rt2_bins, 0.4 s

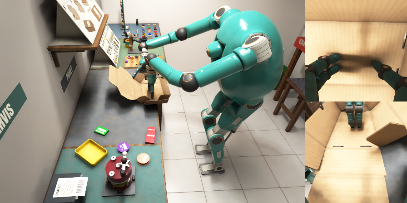R 535 -167 16, -13 80 -59, 99 15 0, 126, tips 0 -102 126, 12 102 129, -12 102 129. L 513 19 19, 0 -1 -100, -5 100 -1, 64, tips 0 41 145, 12 -39 146, -12 -39 146. Base. Camera 550 1109 838, -3 -77 -63, -100 4 0

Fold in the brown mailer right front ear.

0 120 133 131 128 125 116 0 128 128 128 128 128 128 128 128 128 128 128 128 128 128 128 117 128 128 128 128 128 128 128 128 128 128 128 128
